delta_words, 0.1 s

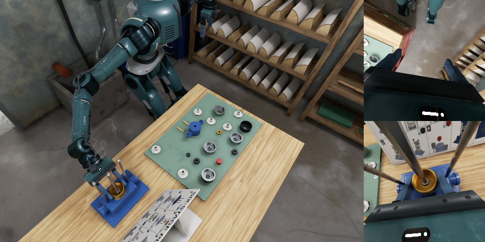R -231 852 318, 58 67 -47, -63 0 -78, 58. L 148 665 1135, 0 100 0, 41 0 91, 110. Base. Camera 937, 2 79 61, 100 -2 0

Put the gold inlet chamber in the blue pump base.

R down 1 tipaway 0 close 10 L right 0
